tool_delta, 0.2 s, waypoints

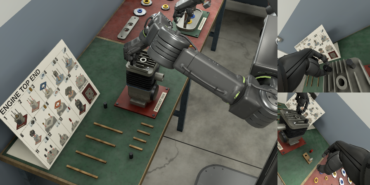R 186 882 1243, 0 100 0, -99 0 13, 15, tips 13 20 104, 13 59 105, 5 36 62, -8 34 55, -18 33 50. L -22 915 1032, -3 100 -1, 100 3 6, 0, tips 2 -31 104, 24 -48 106, 6 -38 58, -8 -35 52, -18 -34 47. Base. Camera 1954, 0 73 68, 100 -1 0

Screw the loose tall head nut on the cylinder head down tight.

R500500500500500500499t499500500i499500500m500500500r500500500l500500500 L500500500500500500507t506506500i494494500m500500499r500500500l500500500 B500500500
